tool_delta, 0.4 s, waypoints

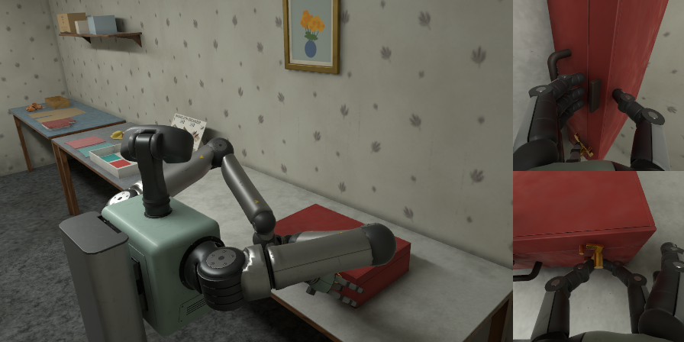R 213 872 1160, 58 64 50, 65 2 -76, 4, tips 0 -13 145, 23 92 137, 0 9 145, -23 92 137. L 125 840 1304, 60 61 52, 48 -80 38, 41, tips 0 30 145, 23 -28 147, 0 -29 147, -23 -29 146. Base. Camera 949, -2 36 93, 100 6 0

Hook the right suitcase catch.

R503492498500500500504t500500500i500500500m500505502r500500500 L500498501501500500485t500495499i500500500m500500500r500500500
